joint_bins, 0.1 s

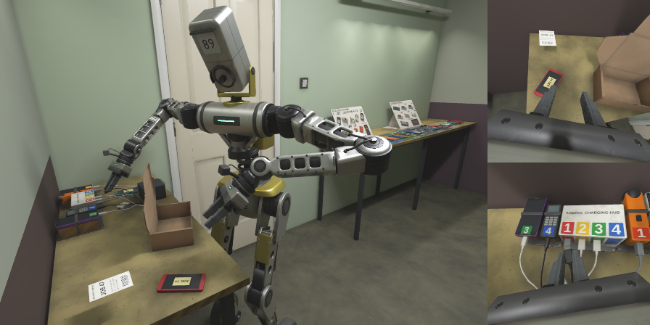R joints 79 119 -113 120 -127 19 32, 305 -517 96, 66 -10 -75, -15 -99 -1, 15. L joints 59 70 -83 139 -144 40 40, 383 119 155, 54 -54 -64, -71 -71 0, 46. Torso joints 436. Base. Camera 892 573 523, -80 -52 -29, -53 85 -3

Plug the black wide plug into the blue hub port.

142 135 118 122 116 129 137 0 128 128 128 128 128 128 128 107 128 128 128 128
